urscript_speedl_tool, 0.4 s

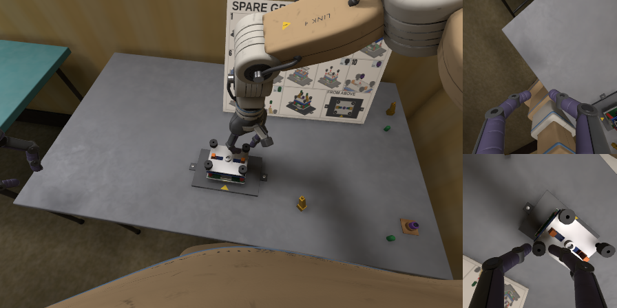R 41 512 318, 1 100 0, -90 1 -44, 27, tips 0 -22 146, 0 22 147. L -419 405 186, 0 100 0, 67 0 74, 29, tips 0 23 146, 0 -22 146. Base. Head -5 60. Camera 623, 0 87 50, 100 0 0

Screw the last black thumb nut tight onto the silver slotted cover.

speedl(in_tool([0.000, -0.002, 0.000, 0.00, 0.00, -2.20]), a=5) # right
rq_move(199) # right
set_thumb([0.000, 0.000, 0.000]) # right
set_index([0.000, 0.000, 0.000]) # right
speedl(in_tool([0.000, 0.000, 0.000, 0.00, 0.00, 0.00]), a=5) # left
rq_move(196) # left
set_thumb([0.000, 0.000, 0.000]) # left
set_index([0.000, 0.000, 0.000]) # left
set_base([0.000, 0.000, 0.000])
set_head([0.00, 0.00])
